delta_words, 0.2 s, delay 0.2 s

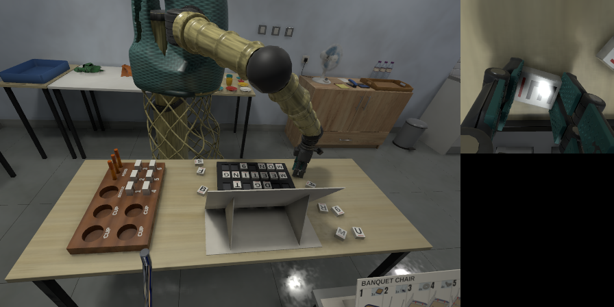R 403 679 815, 0 100 0, -23 0 -97, 41. Base. Camera 705, 5 59 80, 100 -9 0

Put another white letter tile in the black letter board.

R left 2 up 20 tipaway 0 close 10 B500500500
